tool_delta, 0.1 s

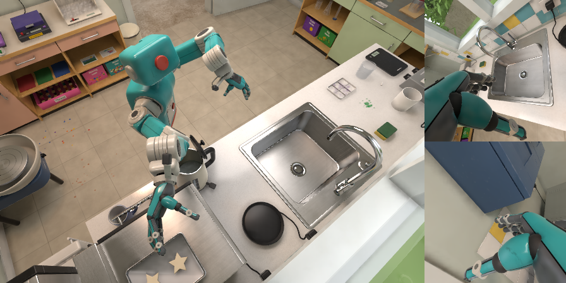R -55 418 59, 69 1 -73, -72 11 -68, 63, tips 10 -8 81, 14 70 82, 3 70 83, -8 70 80, -19 69 68. L 88 627 540, 0 100 0, -99 0 17, 63, tips 10 8 81, 14 -69 82, 3 -70 83, -8 -70 80, -19 -69 68. Camera 1065, 1 87 49, 100 -1 0

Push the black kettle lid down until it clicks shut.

R479501501t500500500i500500500m500500500r500500500l500500500 L500500521500500500500
